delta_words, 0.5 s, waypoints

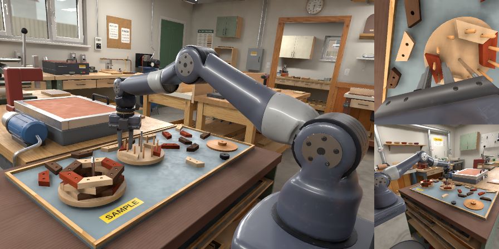R -210 350 904, 0 100 0, 100 0 4, 27. Base. Camera 1286, 2 27 96, 100 -7 0

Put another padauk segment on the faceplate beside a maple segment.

R down 6 cw 1 open 15 B500500500
